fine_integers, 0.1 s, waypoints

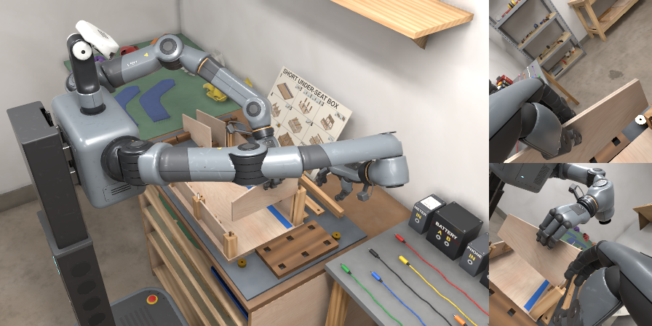R 545 -447 300, -5 31 -95, -17 93 31, 46, tips 17 16 123, 26 78 125, 6 78 125, -13 40 66. L 432 -299 263, -1 -5 -100, 14 99 -5, 0, tips 17 -37 123, 24 -54 125, 6 -52 124, -13 -50 121. Base. Camera -204 -1165 1196, 42 66 -62, 84 -54 1
54547,-44750,30048,2711,-30720,-4952,4582,1722,1566,12331,2635,7783,12488,560,7813,12485,-1311,4029,6647,43226,-29948,26324,-2130,-31272,794,0,1719,-3704,12283,2412,-5424,12495,560,-5249,12363,-1283,-4996,12061,0,0,0

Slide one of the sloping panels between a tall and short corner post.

54498,-44715,30087,2891,-30671,-4940,4656,1713,1586,12330,2660,7784,12486,560,7759,12479,-1322,4028,6658,43256,-29998,25380,-2005,-31299,792,13,2135,-6612,10932,2213,-3334,11493,560,-4573,11928,-1292,-4560,11873,4,-3,-1
